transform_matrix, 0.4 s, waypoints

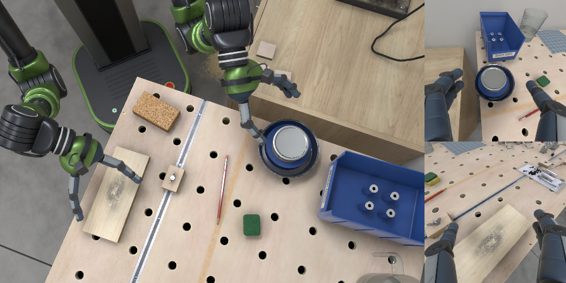R 654 -142 85, 78 5 -63, 13 -99 9, 126, tips 0 -75 146, 12 74 147, -12 74 147. L 666 266 171, 68 41 -61, 52 -85 1, 109, tips 0 64 146, 12 -63 147, -12 -62 147. Camera 842 38 930, -23 10 -97, 42 91 -1
right matrix: 0.615 0.135 0.777 0.654 0.154 -0.987 0.050 -0.142 0.773 0.089 -0.628 0.085; gripper: 0.126; thumb: 0.000 -0.075 0.146; index: 0.012 0.074 0.147; middle: -0.012 0.074 0.147
left matrix: 0.514 0.523 0.680 0.666 0.328 -0.852 0.408 0.266 0.793 0.014 -0.609 0.171; gripper: 0.109; thumb: 0.000 0.064 0.146; index: 0.012 -0.063 0.147; middle: -0.012 -0.062 0.147

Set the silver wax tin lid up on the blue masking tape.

done
